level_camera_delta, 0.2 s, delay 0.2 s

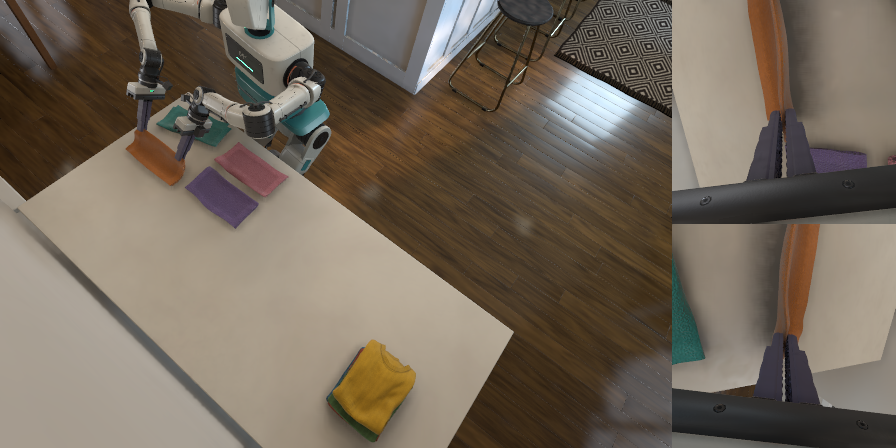R -630 1249 1053, -26 81 -53, -50 -58 -64, 4. L -467 1248 927, -45 81 -38, 50 58 64, 6. Base. Camera 2128, 8 88 47, 100 -9 0

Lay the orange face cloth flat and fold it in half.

R512524515498500501497 L511524515498500502501 B500500500
